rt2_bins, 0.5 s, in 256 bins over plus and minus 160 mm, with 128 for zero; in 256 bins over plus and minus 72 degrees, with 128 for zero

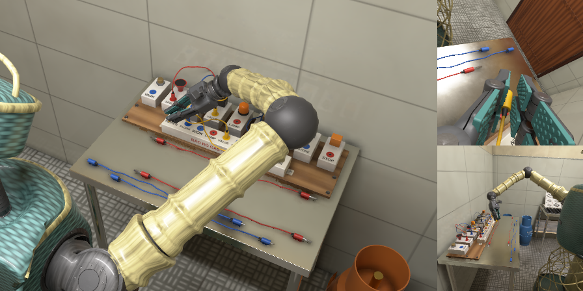R 705 -5 1061, -40 67 -62, 65 68 32, 13. Base. Camera -319 -665 2198, 62 30 -72, 47 -88 4

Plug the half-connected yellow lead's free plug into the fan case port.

0 153 36 154 105 86 172 255 128 128 128
